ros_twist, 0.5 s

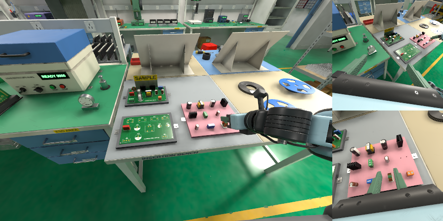R 510 -282 69, 70 4 -71, 6 -100 0, 32. L 391 410 287, 71 -48 -52, -62 -77 -13, 110. Base. Head -3 45. Camera 223 -5 421, 70 -4 -71, -6 -100 0

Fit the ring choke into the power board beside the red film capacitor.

right_twist: {linear: {x: 0.000, y: -0.002, z: -0.010}, angular: {x: 0.00, y: 0.00, z: 0.00}}
right_gripper: {position: 0.032}
left_twist: {linear: {x: 0.000, y: 0.000, z: 0.000}, angular: {x: 0.00, y: 0.00, z: 0.00}}
left_gripper: {position: 0.110}
cmd_vel: {linear: {x: 0.000, y: 0.000}, angular: {z: 0.000}}
head: {pan: 0.00, tilt: 0.00}
